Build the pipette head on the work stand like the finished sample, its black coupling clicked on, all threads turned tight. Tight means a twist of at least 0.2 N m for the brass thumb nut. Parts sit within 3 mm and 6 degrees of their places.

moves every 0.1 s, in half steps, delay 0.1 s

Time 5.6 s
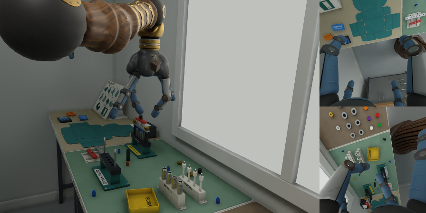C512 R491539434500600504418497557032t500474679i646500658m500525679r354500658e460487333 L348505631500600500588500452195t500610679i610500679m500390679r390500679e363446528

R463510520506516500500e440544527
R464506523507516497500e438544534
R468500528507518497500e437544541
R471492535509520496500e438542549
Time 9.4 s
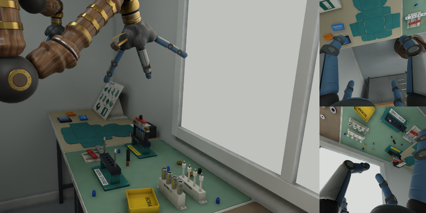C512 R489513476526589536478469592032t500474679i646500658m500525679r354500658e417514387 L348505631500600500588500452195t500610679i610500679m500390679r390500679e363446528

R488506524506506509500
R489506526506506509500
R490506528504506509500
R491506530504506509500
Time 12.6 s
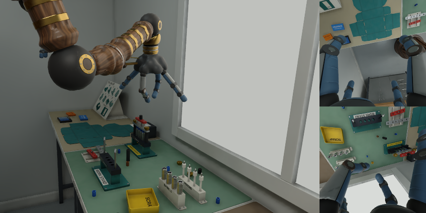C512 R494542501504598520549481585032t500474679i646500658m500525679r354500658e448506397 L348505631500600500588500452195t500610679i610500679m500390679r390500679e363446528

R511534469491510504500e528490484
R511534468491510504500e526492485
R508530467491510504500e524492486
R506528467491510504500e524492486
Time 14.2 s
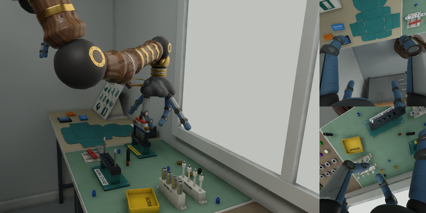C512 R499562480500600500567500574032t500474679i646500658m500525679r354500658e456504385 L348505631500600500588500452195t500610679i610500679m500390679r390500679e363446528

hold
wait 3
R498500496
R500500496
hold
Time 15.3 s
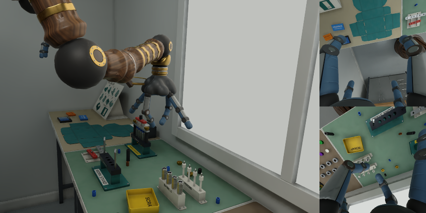C512 R501559479500600500567500574032t500474679i646500658m500525679r354500658e456504385 L348505631500600500588500452195t500610679i610500679m500390679r390500679e363446528

R521408476e544478497
R524402475e553474498
R524404475e554472500
R518420482498502501500e553468498
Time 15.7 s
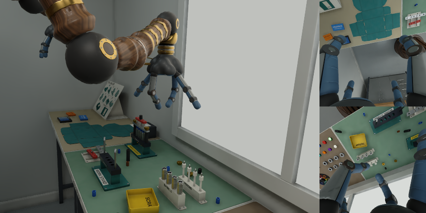C512 R506539474500600500567499574032t500474679i646500658m500525679r354500658e463501383 L348505631500600500588500452195t500610679i610500679m500390679r390500679e363446528

R512442487e558462489
R505468491e544472491
hold
hold
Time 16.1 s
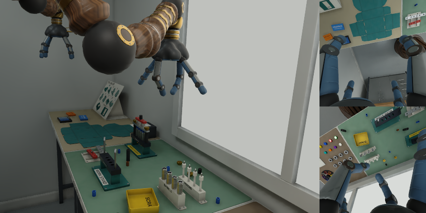C512 R509529472500600500568500574032t500474679i646500658m500525679r354500658e473494380 L348505631500600500588500452195t500610679i610500679m500390679r390500679e363446528

hold
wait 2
R496498500 L497498497
hold
L497498497
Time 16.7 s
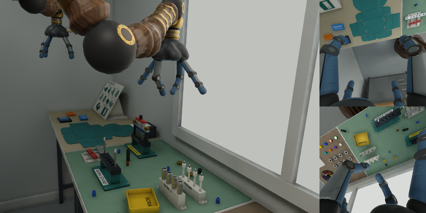C512 R509529472500600500568500574032t500474679i646500658m500525679r354500658e473494381 L348505631500600500588500452195t500610679i610500679m500390679r390500679e363446528

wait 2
R495500498 L497500497
R495508498e506506504 L497506497e499498507
R497516499e506516504 L497516499e499508507
R497524499e507524506 L497526499e495520509
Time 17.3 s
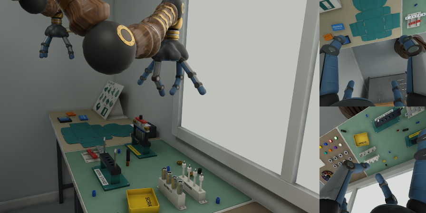C512 R508530472500600500568500574032t500474679i646500658m500525679r354500658e473495380 L348505631500600500588500452195t500610679i610500679m500390679r390500679e363446528

R497534499e506532504 L497536499e494530507
R497542499e504538505 L495544498e494538507
R497548499e502542504 L495550498e493542505
R497550499e500542504 L497550497e491542506
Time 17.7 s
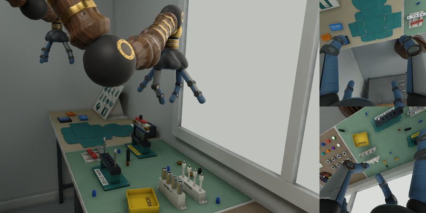C512 R509539472500600500568500574032t500474679i646500658m500525679r354500658e472505380 L348515631500600500588500452195t500610679i610500679m500390679r390500679e363456528

R497544497e502540506 L497542497e493538505
R497536497e506538504 L497536499e494536507
R497536499e507538506 L497538499e494536507
R497540499e506538504 L497540497e494538507
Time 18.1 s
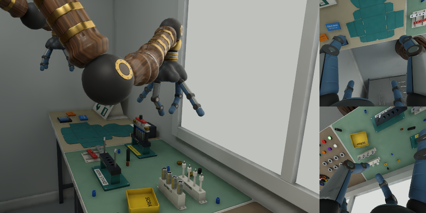C512 R508548472500600500568500574032t500474679i646500658m500525679r354500658e472512380 L348524631500600500588500452195t500610679i610500679m500390679r390500679e363463528

R497538499e506538504 L497538497e494536507
R497538499e506538504 L497540499e494536507
R497540499e504538505 L497542499e494536507
R497538497e504538505 L497540497e494536507
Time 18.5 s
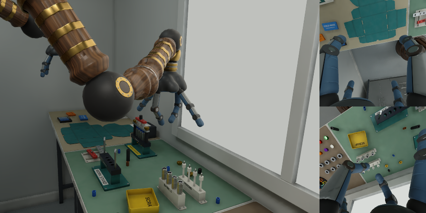C512 R509557472500600500568500574032t500474679i646500658m500525679r354500658e472521380 L348533631500600500588500452195t500610679i610500679m500390679r390500679e363472528

R497536497e506536504 L497536497e494536507
R497538499e506536504 L497538497e494536507
R497536499e504536505 L496538500e494534507
R497534499e505536507 L497534499e494534507
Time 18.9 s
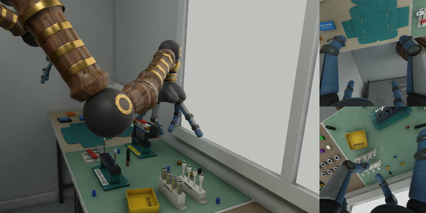C512 R509566472500600500568500574032t500474679i646500658m500525679r354500658e472530380 L348542631500600500588500452195t500610679i610500679m500390679r390500679e363481528

R497536499e506536504 L497536499e496534506
R497538499e506538504 L497538497e496536506
R497540499e504540505 L497540497e494538507
R497540499e504540505 L497542499e494538507
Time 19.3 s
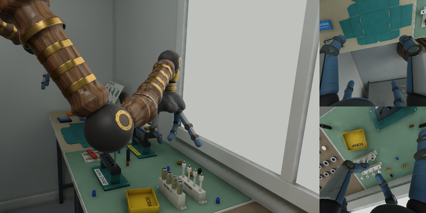C512 R509576472500600500568500574032t500474679i646500658m500525679r354500658e472541381 L348551631500600500588500452195t500610679i610500679m500390679r390500679e363492528

R497540499e503540503 L497542499e494538507
R497540499e503538503 L497540499e494538507
R497538497e503538503 L497538497e494536507
R497534497e506536504 L497536497e496534506
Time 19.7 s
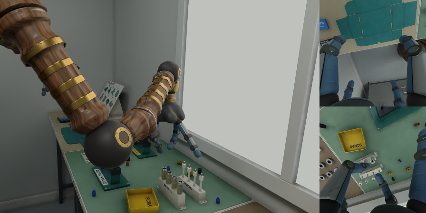C512 R509584472500600500568500574032t500474679i646500658m500525679r354500658e472548381 L348560631500600500588500452195t500610679i610500679m500390679r390500679e363499528

R497528499e509534505 L497530497e496532506
R497520499e511528506 L497520499e497526508
R497512499e509516505 L497510499
hold
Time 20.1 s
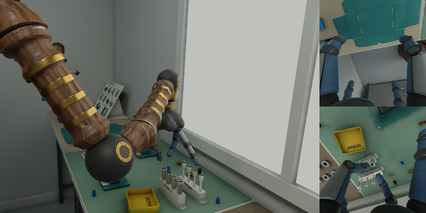C512 R509591472500600500568500574032t500474679i646500658m500525679r354500658e473556381 L348567631500600500588500452195t500610679i610500679m500390679r390500679e364507528

hold
hold
hold
hold
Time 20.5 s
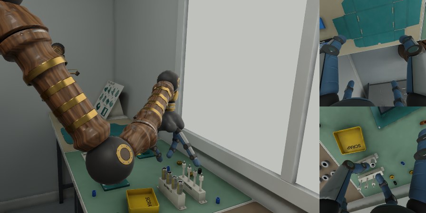C512 R508591472500600500568500574032t500474679i646500658m500525679r354500658e473557381 L348567631500600500588500452195t500610679i610500679m500390679r390500679e364507528

R497512499e510492494
R497524499502498499500e519486484
R499528498e522482480
R499526498e524480484
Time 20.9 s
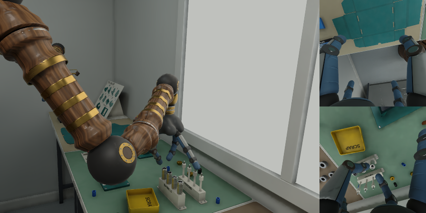C512 R508595472500600500567500574032t500474679i646500658m500525679r354500658e475556378 L348567631500600500588500452195t500610679i610500679m500390679r390500679e364508528

R497516499e523480488
Re519484494
hold
R499498498
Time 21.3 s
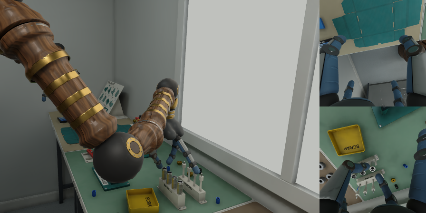C512 R509598472500600500567500574032t500474679i646500658m500525679r354500658e479552375 L348567631500600500588500452195t500610679i610500679m500390679r390500679e364507528

hold
hold
R496512500e516488498
R497524499t500503500m500498500e523482493
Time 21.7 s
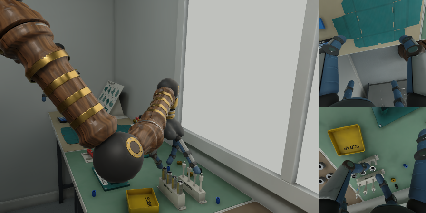C512 R509598472500600501567499574032t500474679i646500658m500525679r354500658e479552374 L348567631500600500588500452195t500610679i610500679m500390679r390500679e364507528

R498528496t500505500m500495500e514488497
R498526496500500500500t500505500
R497516499t500505500m500495500
R496504500t500505500m500495500
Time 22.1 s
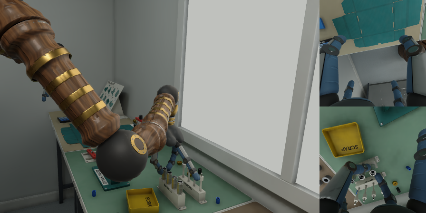C512 R509605472500600500567500574023t500479679i646500658m500521679r354500658e481550372 L348567631500600500588500452195t500610679i610500679m500390679r390500679e364507528

Rt500505500m500495500
Rt500505500m500495500
Rt500501499m500498499
R497494499t500505496i497500502m500492495r503500502
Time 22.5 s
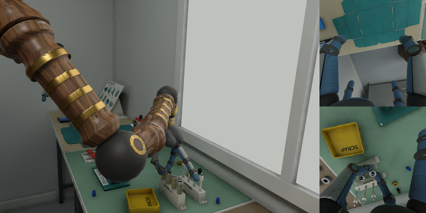C512 R509605472500600500567500574015t500483680i646500658m500518680r354500658e480550372 L348567631500600500588500452195t500610679i610500679m500390679r390500679e364507528

R497474499t500510494i493500506m500485491r507500506
R497450499t500513493i492500506m500482489r508500506e536470503
R494422500i492500506m500483490r508500506e569436496
R488402503i492500506r508500506e589410496
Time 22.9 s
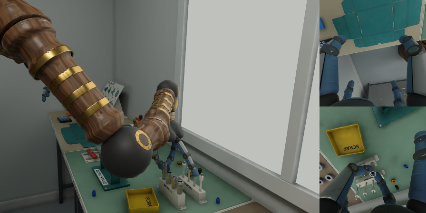C512 R509598472500600500567500574013t500484678i639500663m500517678r361500663e483548372 L348567631500600500588500452195t500610679i610500679m500390679r390500679e364507528

R465406514t500511494i492500505r508500505e589402507
R442422528i492500505r508500505e581402525
R421444539i492500505r508500505e569408543
R409464546i492500505r508500505e552428559
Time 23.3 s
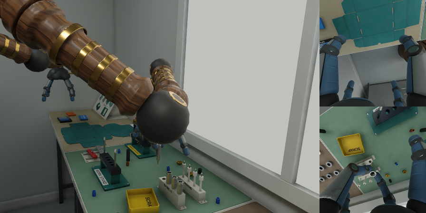C512 R500580476501600500567499574013t500484678i629500669m500517678r370500669e501528372 L348567631500600500588500452195t500610679i610500679m500390679r390500679e364508528

R403482548i492500505r508500505e537444569
R403494548i491500504r509500504e518472575
R403500548i492500504r508500504e499502578
R400504547e486520583
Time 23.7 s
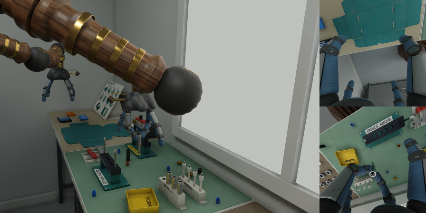C512 R480577487501600500567500574013t500484678i619500675m500517678r381500675e509516385 L348567631500600500588500452195t500610679i610500679m500390679r390500679e363507528

R402508546e482522583
R405510547e476522583
R405516547e471524583
R411522542e469522577
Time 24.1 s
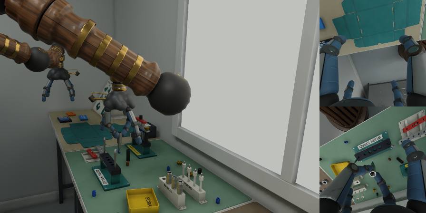C512 R459579497500600500567500574013t500484678i616500677m500517678r384500677e506521402 L348567631500600500588500452195t500610679i610500679m500390679r390500679e364508528

R436526528
R463526515
R484518504
R494506500
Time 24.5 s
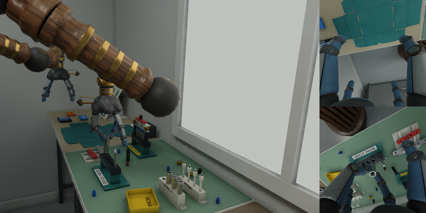C512 R447585503501600500567500574013t500484678i616500677m500517678r384500677e500525414 L348567631500600500588500452195t500610679i610500679m500390679r390500679e364508528

hold
R499498498
hold
hold
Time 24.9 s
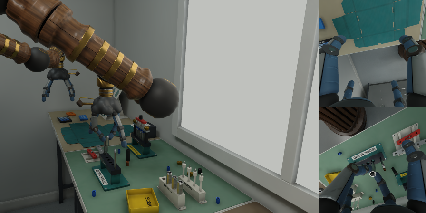C512 R447586503500600500567500574013t500484678i616500677m500517678r384500677e499526414 L348567631500600500588500452195t500610679i610500679m500390679r390500679e364508528

hold
hold
hold
R501498497
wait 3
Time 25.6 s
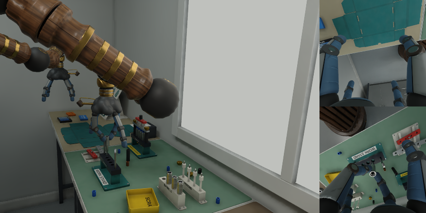C512 R447586503500600500567500574013t500484678i616500677m500517678r384500677e500526414 L348567631500600500588500452195t500610679i610500679m500390679r390500679e364508528

R499512498
R500528500
R499540498
R499544498e491512499
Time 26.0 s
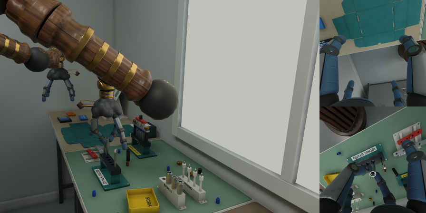C512 R447589503500600500567500574013t500484678i616500677m500517678r384500677e499527413 L348567631500600500588500452195t500610679i610500679m500390679r390500679e364508528

R497544497e492510501
R497536499
R497520499
R499504498
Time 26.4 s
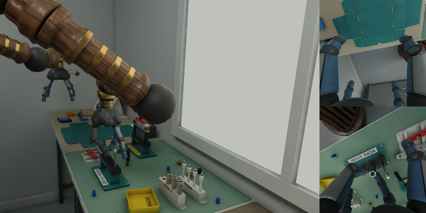C512 R447599503500600500567500574013t500484678i616500677m500517678r384500677e497530412 L348567631500600500588500452195t500610679i610500679m500390679r390500679e364508528

hold
hold
R499498498t500506497m500491496
R499496498t500501500m500499500
Rt500499500m500501500
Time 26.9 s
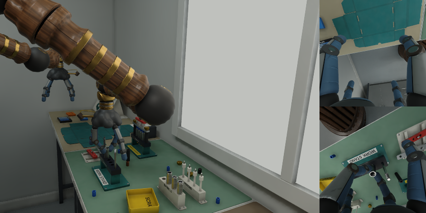C512 R447599503500600500567500574014t500483679i616500677m500517679r384500677e497530412 L348567631500600500588500452195t500610679i610500679m500390679r390500679e364508528

Rt500498499m500501499
Rt500498499m500502499
R499494498t500501499m500499499
R498470496t500496500i502500499m500504500r498500499
